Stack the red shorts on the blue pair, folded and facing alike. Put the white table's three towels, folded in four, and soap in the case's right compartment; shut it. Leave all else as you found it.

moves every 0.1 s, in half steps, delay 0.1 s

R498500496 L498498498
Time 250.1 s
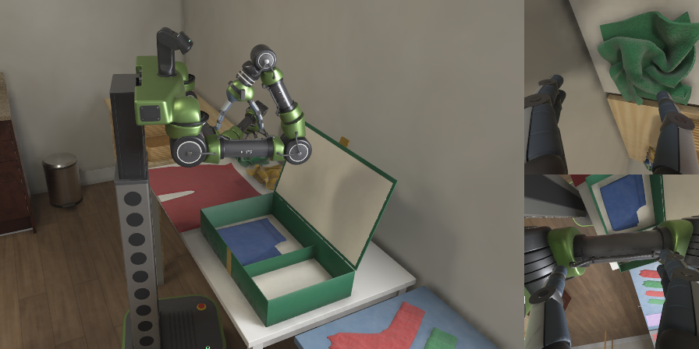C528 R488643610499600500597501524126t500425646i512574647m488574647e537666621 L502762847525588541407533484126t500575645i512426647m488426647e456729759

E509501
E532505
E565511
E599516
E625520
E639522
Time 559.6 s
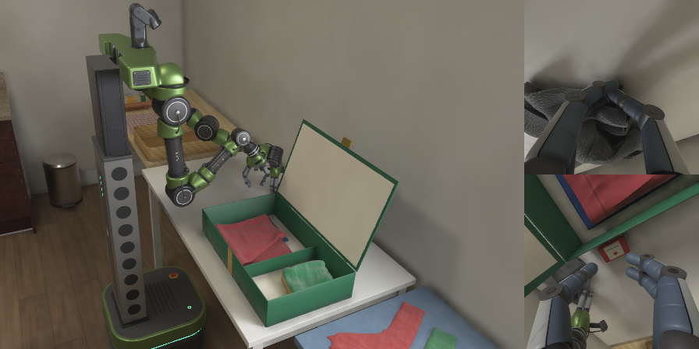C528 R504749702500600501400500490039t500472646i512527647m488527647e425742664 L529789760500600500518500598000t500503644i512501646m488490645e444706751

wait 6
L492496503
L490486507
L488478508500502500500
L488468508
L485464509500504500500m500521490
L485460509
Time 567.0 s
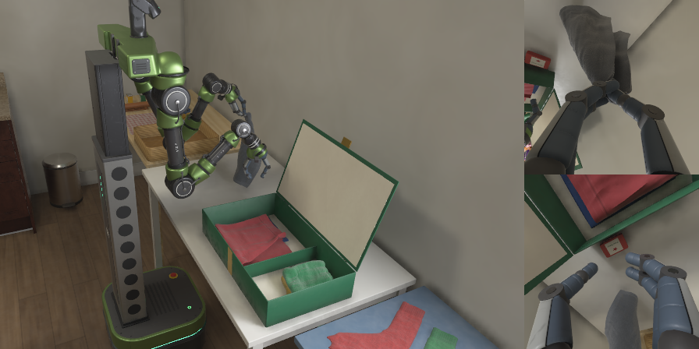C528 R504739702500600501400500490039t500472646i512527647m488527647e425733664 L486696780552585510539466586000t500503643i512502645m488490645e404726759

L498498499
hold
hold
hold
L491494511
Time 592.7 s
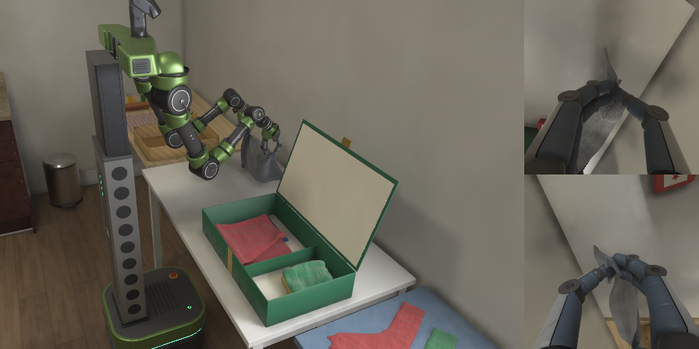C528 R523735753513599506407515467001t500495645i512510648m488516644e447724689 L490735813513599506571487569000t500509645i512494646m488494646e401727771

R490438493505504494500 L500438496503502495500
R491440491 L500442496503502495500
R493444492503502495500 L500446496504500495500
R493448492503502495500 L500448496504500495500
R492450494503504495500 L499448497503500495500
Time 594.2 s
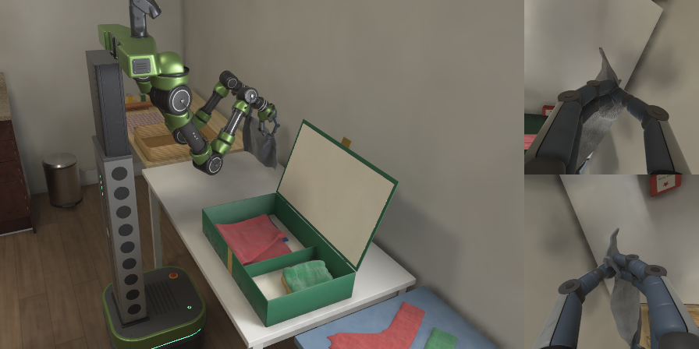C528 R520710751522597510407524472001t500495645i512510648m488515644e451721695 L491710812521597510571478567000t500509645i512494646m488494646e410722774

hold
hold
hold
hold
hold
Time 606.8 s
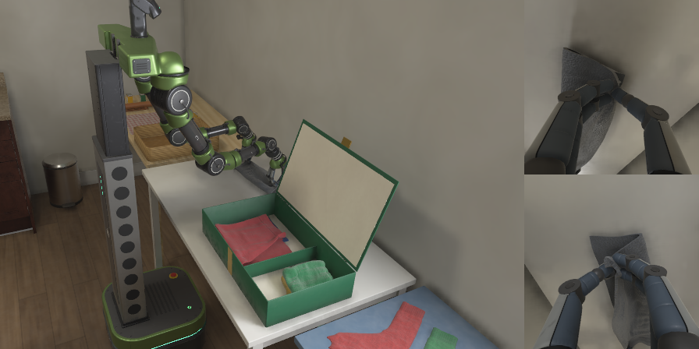C528 R531781762499600499410499455001t500495645i512510648m488516644e454721693 L493781825500600500566500575000t500509645i512494646m488494646e403725775

R500518500 L498520499
R495520496 L493522497
R494520495 L491520496
R494516495 L493514497
hold
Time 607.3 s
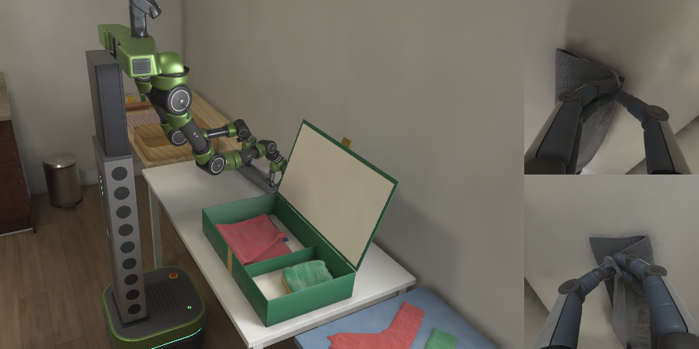C528 R531785762500600500411500455001t500495645i512510648m488516644e454720694 L493785825499600500566500575000t500509645i512494646m488494646e403725775

hold
hold
hold
R495492496 L496492498
R492484494 L495484496
R488478492 L494480495
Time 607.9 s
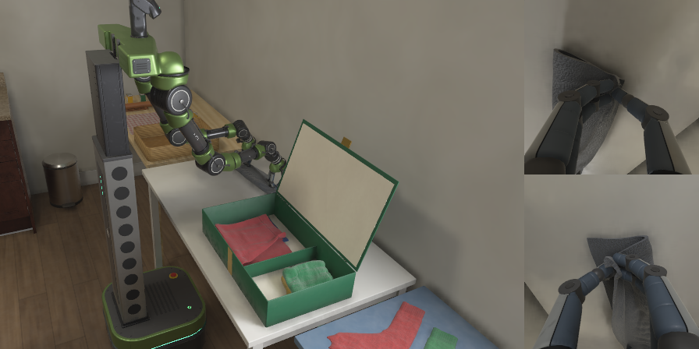C528 R531786762500600500411500455001t500495645i512510648m488515644e454721694 L493786825499600500566500575000t500509645i512494646m488494646e403725775

R486476492 L492478494
R486474492 L490478493
R484474491 L490478493
R483476490 L490478493
R481478489 L488480492
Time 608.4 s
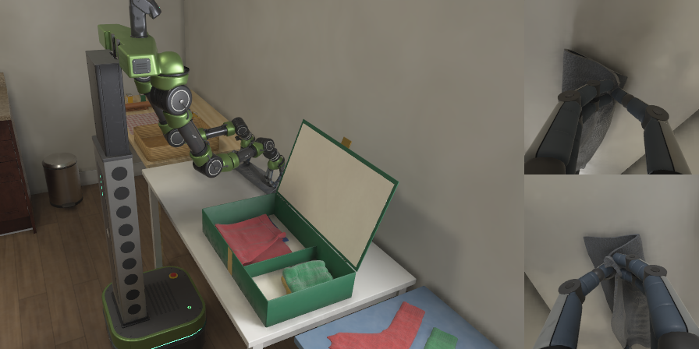C528 R528781760500600500411500455001t500495645i512510648m488515644e451722692 L491781824500600500566500575000t500509645i512494646m488494646e401726774

R479480488 L486482492
R477484487 L484486491
R472490485 L483492490
R470494484 L481496489
R465498480 L479500488
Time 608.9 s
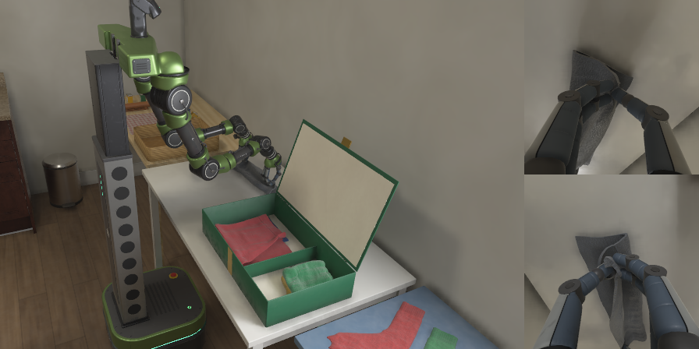C528 R524778758500600500411500455001t500495645i512510648m488515644e448724689 L488779822499600500566500575000t500509645i512494646m488494646e399727773

R462502478 L475502486
R464502479 L475504486
R469504481 L479506488
R480506486 L485506493
R490508493 L493510497
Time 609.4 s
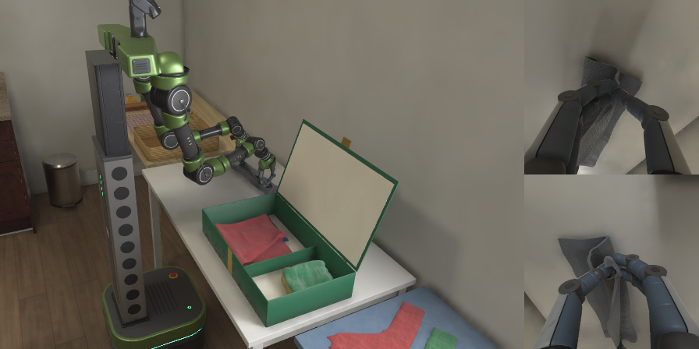C528 R517778754500600500411500455001t500495645i512510648m488515644e442727684 L484779820500600500566500575000t500509645i512494646m488494646e394729770

R499512497 L500512500
R506514501 L504514502
R510516502 L506512505
R513518506 L506514505
R515520507 L508514506
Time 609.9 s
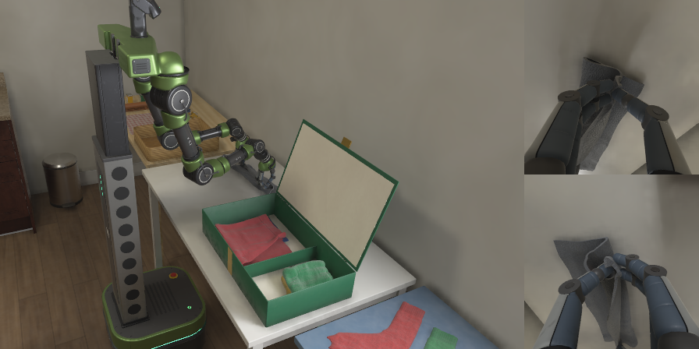C528 R517781754500600500411500455001t500495645i512510648m488515644e442728684 L485782820499600500566500575000t500509645i512494646m488494646e394729770

R518520508 L511514505
R523520508 L513514506
R523518508 L512514508
R517512506 L508510506
hold
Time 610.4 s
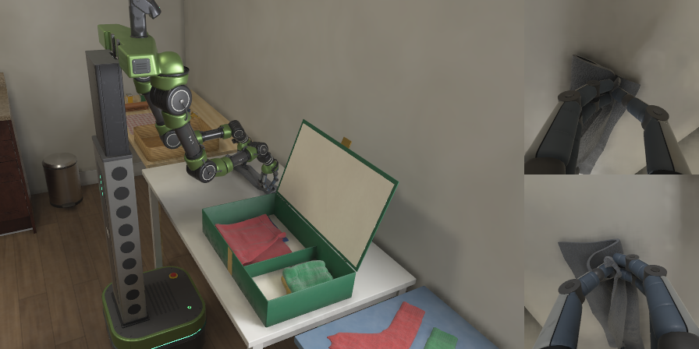C528 R521785756500600500411500455001t500495645i512510648m488515644e445726686 L487785821499600500566500575000t500509645i512494646m488494646e397728772

hold
hold
R498488499 L495494497
R498478499 L494488495
R498470499 L492482494
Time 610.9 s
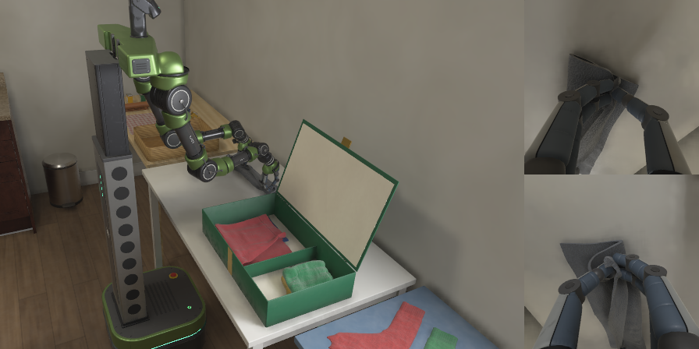C528 R522786756500600500411500455001t500495645i512510648m488515644e446726687 L488785822500600500566500575000t500509645i512494646m488494646e398728772

R498466499 L492478494
R497464497 L490476493
R497462497 L486476492
R495464496 L486476492
R495464497 L484476491
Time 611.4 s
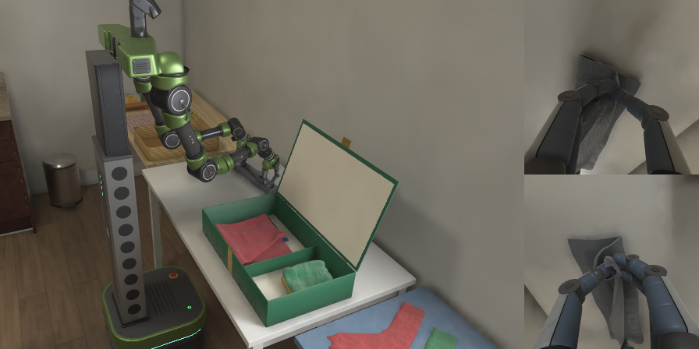C528 R522778757500600500411500455001t500495645i512510648m488515644e446726687 L486781821500600500566500575000t500509645i512494646m488494646e396728771

R495464497 L483474490
R493462497 L480476486
R492462494 L476478485
R488464492 L475478482
R483464488 L470478480
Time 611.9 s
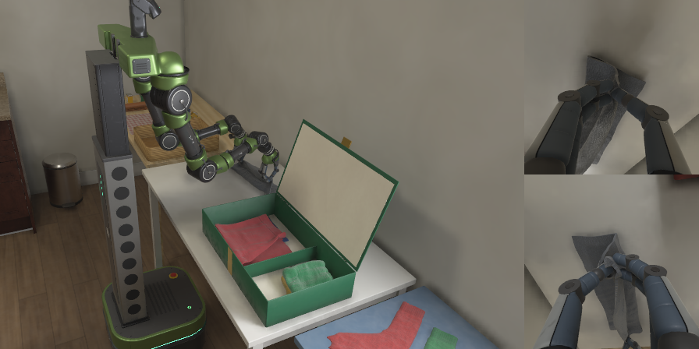C528 R521771756500600500411500455001t500495645i512510648m488515644e445726687 L482776818500600500566500575000t500509645i512494646m488494646e392729769

R474464484 L464480477
R466466478 L461480475
R461470475 L458484472
R460480473 L462488474
R463488476 L463494476
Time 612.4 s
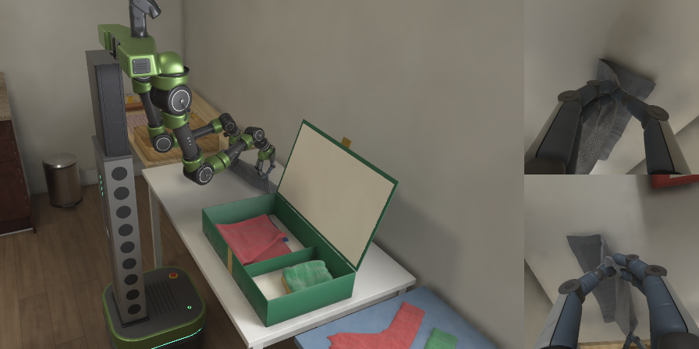C528 R515764753500600500411500455001t500495645i512510648m488515644e442727684 L475773813500600500566500575000t500509645i512494646m488494646e386731766

R464498477 L467498481
R466504478 L471502482
R467510476 L473504483
R469512477 L475506482
R470516480 L477506483
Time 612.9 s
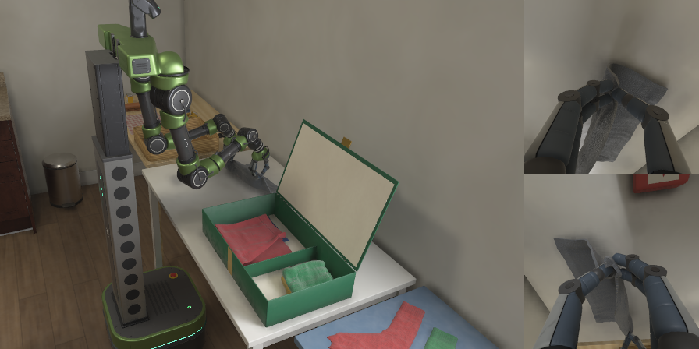C528 R508765748500600500411500455001t500495645i512510648m488515644e437730679 L469773810500600500566500575000t500509645i512494646m488494646e379732763

R473518481 L478508486
R475520482 L482510487
R477522483 L483512490
R477524483 L485512489
R477526483 L486512492
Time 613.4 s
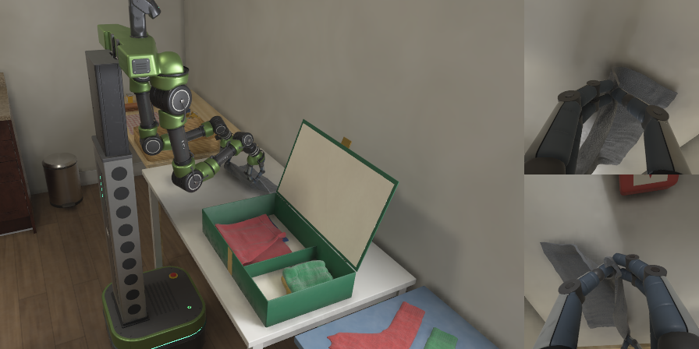C528 R503769744500600500411500455001t500495645i512510648m488515644e432731674 L465775807499600500566500575000t500509645i512494646m488494646e375733761

R479528484 L486514492
R480528486 L488514492
R486520492 L492510494
L495504497
hold
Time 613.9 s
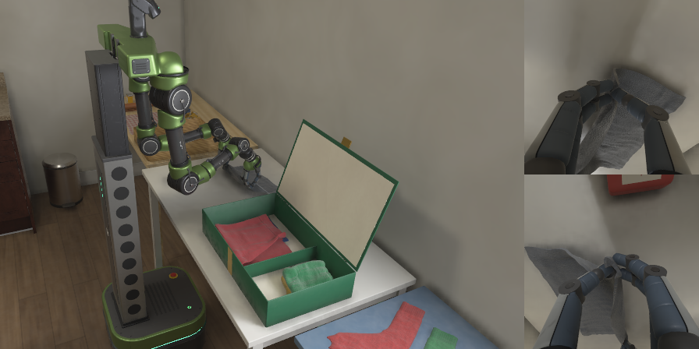C528 R499774742500600500411500455001t500495645i512510648m488515644e428732670 L463778805499600500566500575000t500509645i512494646m488494646e372733760

R499500497
hold
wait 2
R504500502499500502500 L502498501499500502500
R511504505498498504500 L507498503
R516506509497498505500 L511498505498500504500
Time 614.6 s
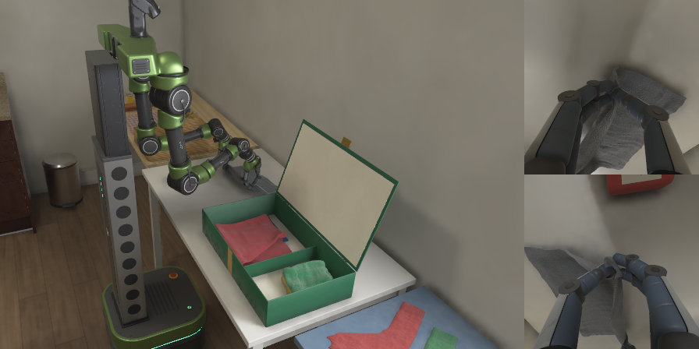C528 R499775742500600499411499455001t500495645i512510648m488515644e428732669 L463778805499600500566501575000t500509645i512494646m488494646e372733760

R519508511497498505500 L513500506496500505500
R519508511497500505500 L512500508496502505500
R520506509497500505500 L514498508496502505500
R520506509496500505500 L516498509497502505500
R522506510496498505500 L518498508497502505500
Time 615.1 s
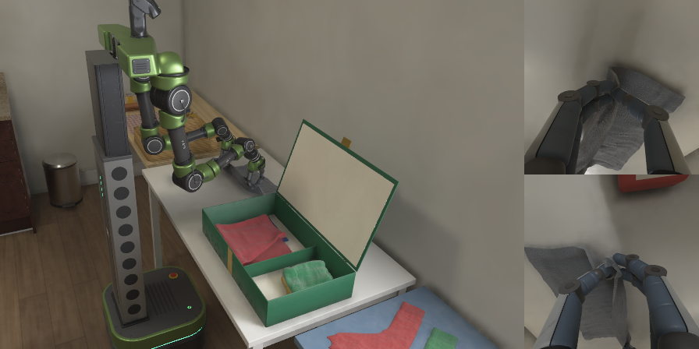C528 R503776744495600497411495454001t500495645i512510648m488516644e432731674 L465778807496600497566505575000t500509645i512494646m488494646e376732762

R523508513495498506500 L519498511497502505500
R525508514497498507500 L519500511495502506500t500472483
R526508514497500507500 L523498513495502506500
R528508515497500507500 L525498514494502508500
R528508515494500508500 L528498515494502508500
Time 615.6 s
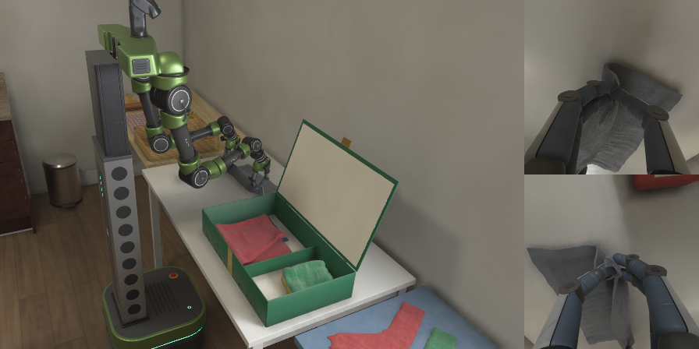C528 R508778747491599495412490454001t500495645i512510648m488516644e438729679 L469778809492600495567510573000t500509645i512494646m488494646e383732765

R530506516493498510500 L528500515493502510500
R530504516492498512500 L532502517492502512500
R530504516492498512500 L533502519492502512500
R528504515492498512500 L533502519492502512500
R528504515492498512500 L533502519491502511500
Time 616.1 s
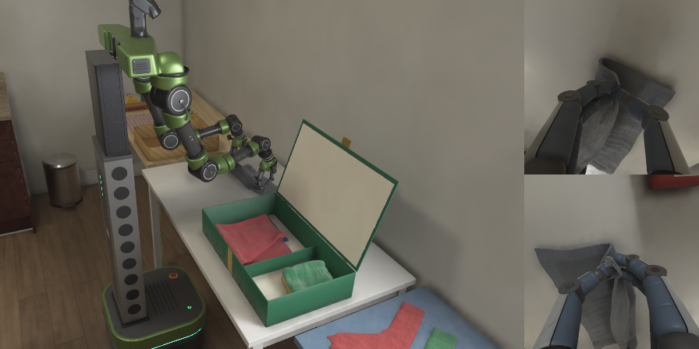C528 R515780751483598489414480454001t500495645i512510648m488516644e447725687 L476778813483598489567519571000t500509645i512494646m488494646e394729770

R526504514494498513500 L532504517491504511500
R527504513494498513500 L530506516492504512500
R525506512495498511500 L527506517493504510500
R523508513493498510500 L526508516494502508500
R521508512494498508500t500528481 L524510515495502506500
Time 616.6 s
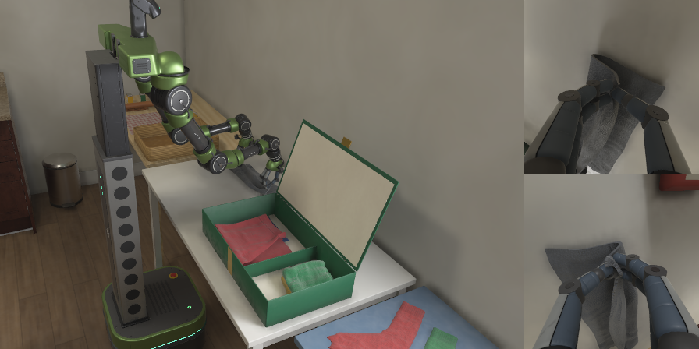C528 R520781754474595484416470454001t500495645i512510648m488516644e456719694 L483780817475595484567529568000t500508645i512494646m488494646e406724776

R519508511495498506500 L521512512495502506500
R517510510497498507500 L519512511495502506500
R516510509497498507500 L517512510495500506500
R515510507497500507500 L516514509495500506500
R515508507497500505500 L516514509496502505500
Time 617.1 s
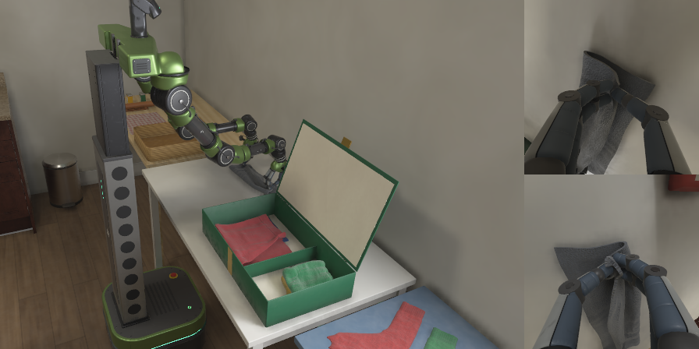C528 R524784756469593480419463454001t500495645i512510648m488516644e463713701 L487783819470593480566536566000t500508644i512494646m488494646e414719780

R513510506497500505500 L514514508497502505500
R510508507497498505500 L512514508497502505500
R506506505
hold
R501500498
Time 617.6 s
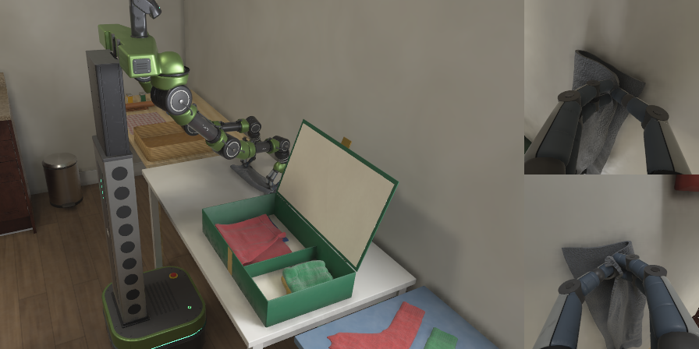C528 R527786758465591478421459455001t500495645i512510648m488516644e469706705 L490786821466591478565540565000t500508644i512494646m488494646e420714784

hold
hold
hold
hold
R495488496502500496500 L495490497502500496500
R490478493503500495500 L489480495503498495500
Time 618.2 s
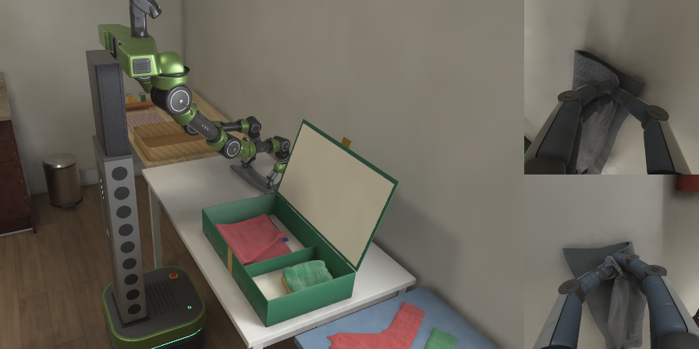C528 R527786758466591478421459454001t500495645i512510648m488516644e470706706 L490786821466591478565540565000t500508644i512494646m488494646e420714784

R486470492504500491500 L484474491506498492500
R483468490504500491500 L481470489506498492500
R481468489507500490500 L479470488506500492500
R480468486507500490500 L477470487506498492500
R480470486507502490500 L477474487507498490500
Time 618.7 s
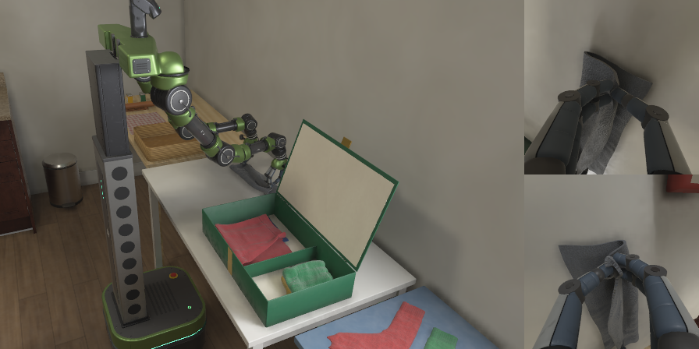C528 R525781757471594481419465454001t500495645i512510648m488516644e464713701 L487781820471594481566534566000t500508644i512494646m488494646e414719781

R478470486505502489500 L474476484507498490500
R474470484506504487500 L471478482508498488500
R469472481507506485500 L467478481509498489500
R464472479508508486500 L462478478510498487500
R461472475507508485500 L458480476510498487500
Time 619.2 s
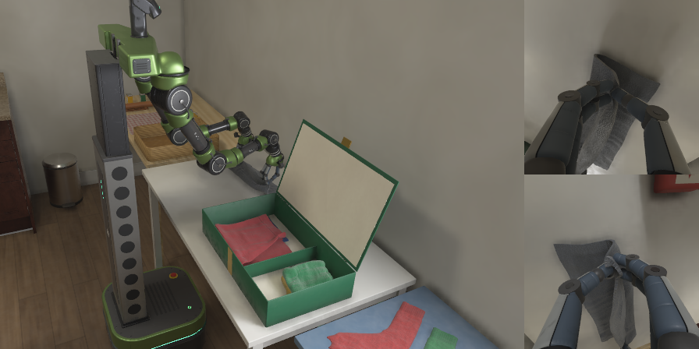C528 R520774754480597487414476454001t500495645i512510648m488516644e455720694 L482776817479597486568524569000t500508645i512494646m488494646e404725775

R457474474508510484500 L455482473509498484500
R455478473508510484500 L453486472509498484500
R453486472507512485500 L452490471508500486500
R456494471506514487500 L453496472509500489500
R456504471505516489500 L456502471507498490500
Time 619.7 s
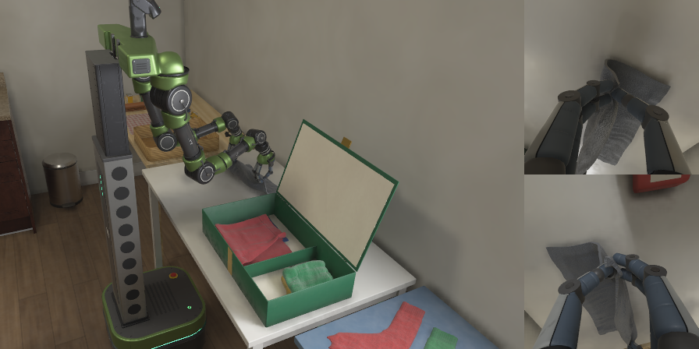C528 R511770749490599493409488460001t500495645i512510648m488516644e443727685 L473773811490599493569512571000t500509645i512494646m488494646e390730768

R456510471505518489500 L460506473506498492500
R454516470504520491500 L460510473506498492500
R454520470504520491500 L460514473505498494500
R457524469503520493500 L460516473505498494500
R457526469503518493500 L462518474505498494500
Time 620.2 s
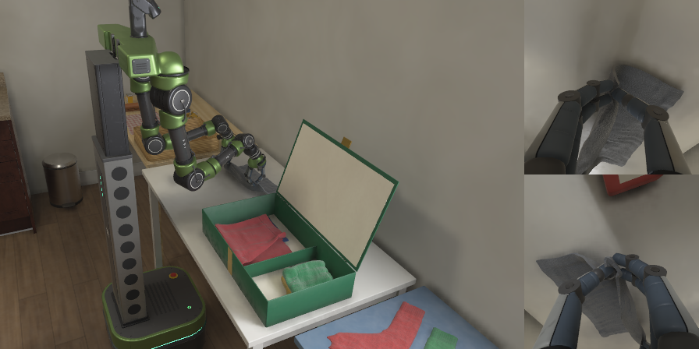C528 R502773743496600497404496472000t500495645i512510648m488516644e433731676 L465775806496600497569505573000t500509645i512494646m488494646e377732762

R461524471503520493500 L463518474503500493500
R462524474503520495500 L465518475503500495500
R465522475502520496500 L467518476
R467522476501522498500 L469516477501498498500
R469520477500522500500 L471518478
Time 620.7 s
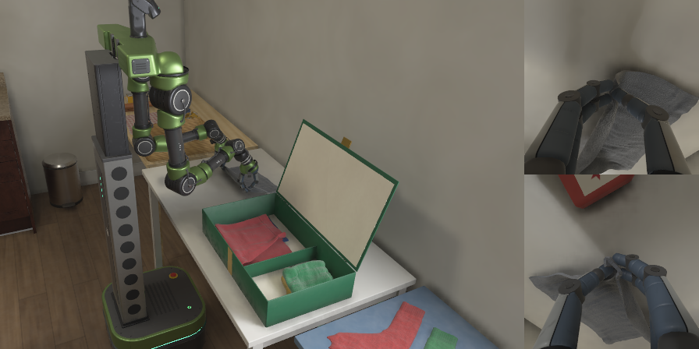C528 R495778737500600499401500486000t500495645i512510648m488516644e426732668 L458779801500600499568501573000t500509645i512494646m488494646e366733758

R471520478500522500500 L471518478
R472520479500520500500 L474518479500498500500
R475520482500518500500 L473516481
R475520482500516500500 L475516482
R478518481500516500500 L475516482
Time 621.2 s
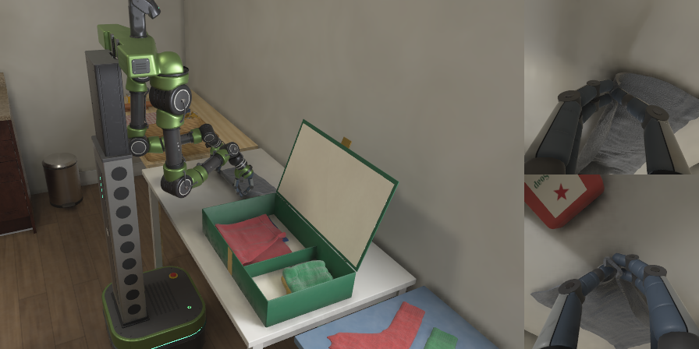C528 R489782733500600499400500501000t500495645i512510648m488516644e422733664 L452783797500600499567500574000t500509645i512494646m488494646e360732756

R480518482500516500500 L477518483
R481516485500516500500 L479516484
R485512489 L485512489
hold
hold
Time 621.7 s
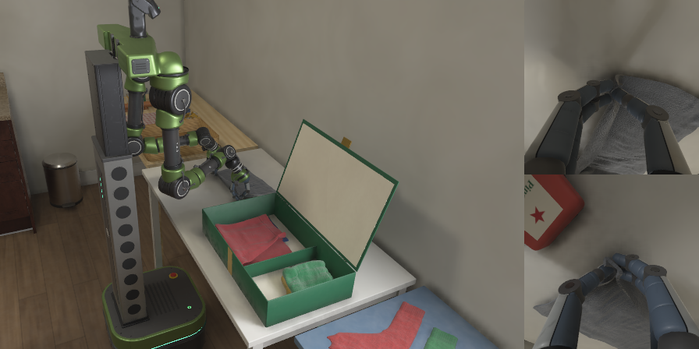C528 R485786730500600499401500511000t500496645i512510648m488516644e421733661 L448786794500600499567500574000t500509645i512494646m488494646e355731754

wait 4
Rt500525484i500476487m500486494 Lt500475485i500519490m500519490
Rt500507494i500492494m500496499 Lt500492494i500503496m500504496
Rt500483500i500512498m500509501 Lt500514500i500483500m500484500
Rt500474501i500521499m500515502 Lt500523501i500476501m500476501
Rt500471501i500524500m500516502 Lt500526502i500474501m500473501
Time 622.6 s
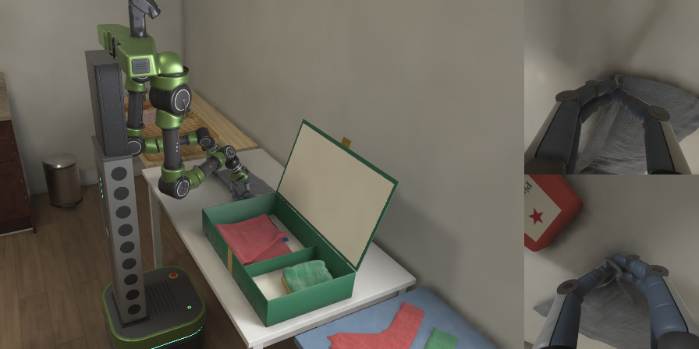C528 R485786730500600499401500511004t500493644i512511646m488518645e420733661 L448786794500600499567501574001t500509643i512492645m488492645e354731754

Rt500482501i500516501m500510502 Lt500516501i500485501m500484501
Rt500493500i500506500m500504500 Lt500505500i500494500m500494500
Rt500500501
Rt500501500m500499500 Lm500501500
Rt500504500i500497500m500497500 L499498497
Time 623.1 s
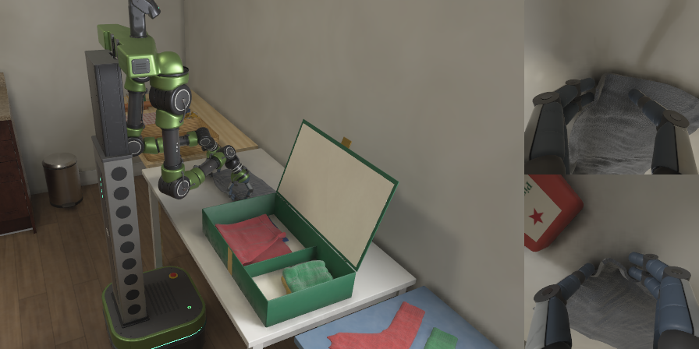C528 R485786730500600499401500511048t500467645i512532647m488532646e420733661 L448786794500600499567500574047t500533645i512469646m488468647e354731754

Rt500507498i500494499m500494499
R498498499t500506499
L498498499
Ri500498500m500498500 L498496499
R497494497t500500501 L498494499
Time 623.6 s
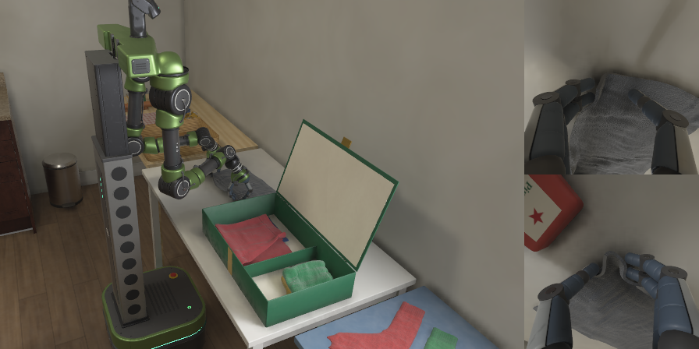C528 R485786730500600499401500511036t500474644i512526646m488526645e420733661 L448786794500600499567500574047t500532645i512469646m488469647e354731754

R496488494m500499501 L496488498
R495480491 L495482497
R495476491 L495476497
R497472492 L496472498
R498470495502496501500i500500501 L499468497500502500500
